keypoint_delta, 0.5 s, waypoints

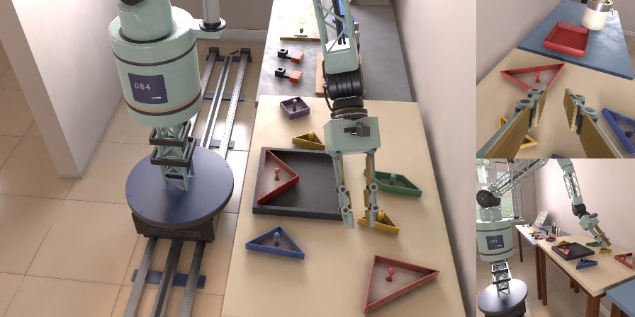R 258 909 727, 5 65 -76, -100 0 -7, 36. Camera 1015, -3 69 72, 100 4 0

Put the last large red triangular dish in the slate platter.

R611517415415495485423495533
